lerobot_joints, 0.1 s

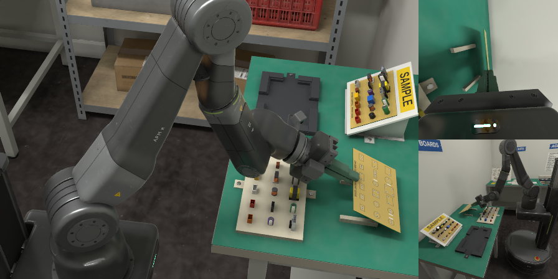R joints -30 42 115 -138 45 73, 570 229 74, 90 -3 -44, 44 -2 90, 1. Torso joints 381. Base. Camera 374 -618 960, -9 72 -69, 99 14 1
{"j1.pos": -30.1, "j2.pos": 41.8, "j3.pos": 115.0, "j4.pos": -137.9, "j5.pos": 45.5, "j6.pos": 73.1, "grip.pos": 1, "t1.pos": 381.0, "forward.pos": 0.0, "left.pos": 0.0, "turn_left.pos": 0.0}

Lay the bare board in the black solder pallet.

{"j1.pos": -37.4, "j2.pos": 41.6, "j3.pos": 117.3, "j4.pos": -133.0, "j5.pos": 54.5, "j6.pos": 73.9, "grip.pos": 0, "t1.pos": 381.0, "forward.pos": 0.1, "left.pos": 0.0, "turn_left.pos": 0.0}
